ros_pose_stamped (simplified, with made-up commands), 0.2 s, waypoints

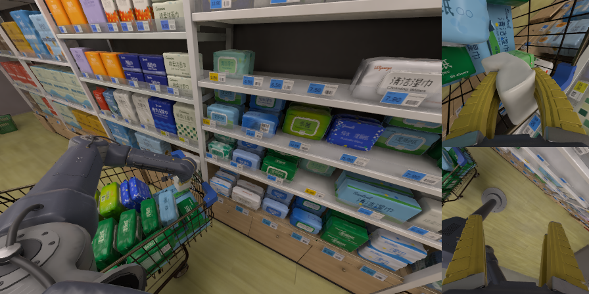R 513 -228 1511, 0 0 -100, 42 -91 0, 110. L 541 510 829, 30 52 -80, 39 70 60, 54. Camera 99 37 1500, 73 34 -60, 42 -91 0
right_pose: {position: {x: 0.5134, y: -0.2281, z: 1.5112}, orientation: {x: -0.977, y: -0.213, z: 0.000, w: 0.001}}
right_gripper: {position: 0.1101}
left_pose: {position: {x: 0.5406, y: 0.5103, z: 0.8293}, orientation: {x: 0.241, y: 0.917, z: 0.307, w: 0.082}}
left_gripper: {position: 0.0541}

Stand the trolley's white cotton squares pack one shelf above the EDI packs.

right_pose: {position: {x: 0.5134, y: -0.2279, z: 1.5112}, orientation: {x: -0.977, y: -0.213, z: 0.000, w: 0.000}}
left_pose: {position: {x: 0.5374, y: 0.5099, z: 0.8823}, orientation: {x: 0.240, y: 0.917, z: 0.307, w: 0.082}}
left_gripper: {position: 0.0602}
